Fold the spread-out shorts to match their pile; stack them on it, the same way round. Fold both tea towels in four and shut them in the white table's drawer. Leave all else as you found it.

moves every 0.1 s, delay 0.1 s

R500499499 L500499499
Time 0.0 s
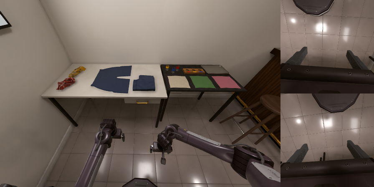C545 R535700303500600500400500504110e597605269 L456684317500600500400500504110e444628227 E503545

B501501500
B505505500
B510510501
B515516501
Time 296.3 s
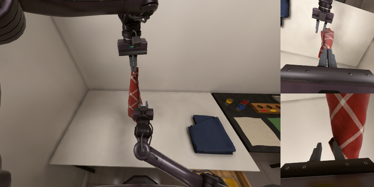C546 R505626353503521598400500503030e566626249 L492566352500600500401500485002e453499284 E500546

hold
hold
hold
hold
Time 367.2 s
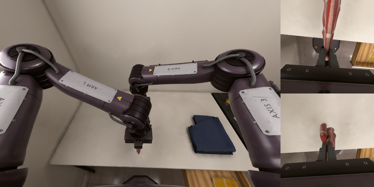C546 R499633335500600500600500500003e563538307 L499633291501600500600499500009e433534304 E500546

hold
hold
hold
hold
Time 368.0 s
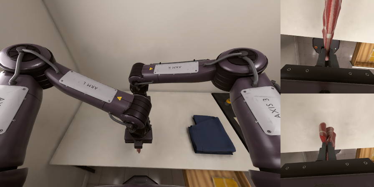C546 R500630335500600500600500500003e563537307 L499633291501600500600499500009e433534304 E500546

R501489500e497488497
R500491499e496491498
R500494499e497495499
hold
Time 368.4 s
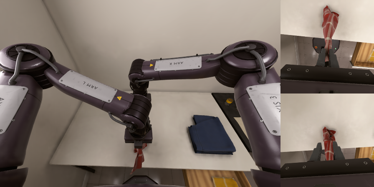C546 R500626336500600500600500500030e563532306 L499632291501600500600499500009e433534304 E500546

hold
hold
hold
hold
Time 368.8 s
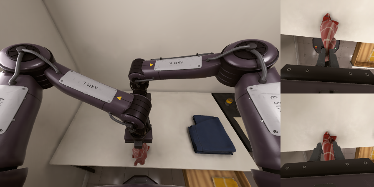C546 R500626336500600500600500500030e563532305 L499633291501600500600499500009e433534304 E500546

hold
R508497499500502500500 L498495500
R518495500500505500500 L495490502
R527493500501508500500 L494486505
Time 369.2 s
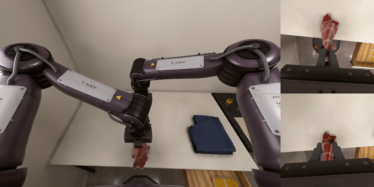C546 R501626336500600500600500499030e564531305 L499632291501600500600499500009e433533304 E500546

R532493500500510500500 L493483506500499501500
R531494499498512501500 L494483507e492483493
R527495497497514502500 L496486508e496478491
R525496496497515502500e521497492 L497487509e496484493
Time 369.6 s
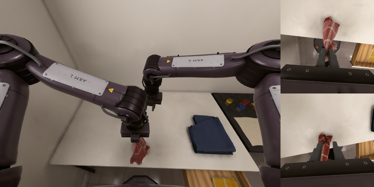C546 R515623337499600498598501481030e576531303 L495625295500600500600500501009e428528301 E500546

R524497496496515502500e518493491 L498487509e495491495
R522497496496515503500e519497491 L498488509
R522497496496516503500 L497489510
R522497496495516503500 L498490510
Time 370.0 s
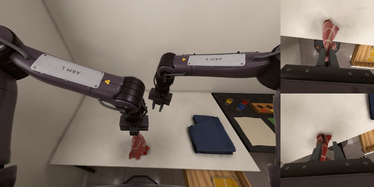C546 R525622336494600494591503459030e586529299 L494619300500600500600500501009e426522299 E500546

R520498496495516503500 L499490510
R518498497496516502500 L499490511
R516497496496515502500 L498491511
R512498496496515502500 L498491510
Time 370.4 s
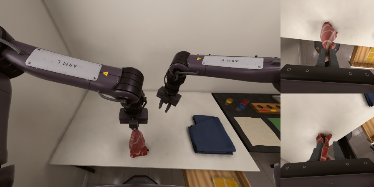C546 R534621335488599489578503438030e595532295 L494615305500600500600500501009e424521297 E500546

R509498496496516503500 L498491510
R507498496496516503500 L498491511
R505499496496515503500 L498492511
R500499497496515505500 L498492510e502493497
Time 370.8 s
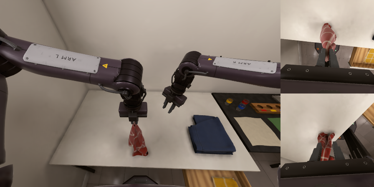C546 R538620334480597487561502421030e602534291 L493611310500600500600500501009e424519297 E500546

R497499497498514507500 L498492510e503489496
R497499496499514508500 L498491510e504490496
R496499495499514509500 L499491510e504491496
R496501494499514509500 L499492510e504494497
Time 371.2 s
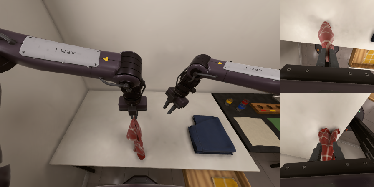C546 R538620333467594489542504409030e609539286 L493608315500600500600500501009e425516295 E500546

R496501494499514509500 L498492510e503497499
R496501494499514509500 L498492510e503498500
R495500494500513509500 L498492511e504498500
R495501492499514509500 L498493511e504498500
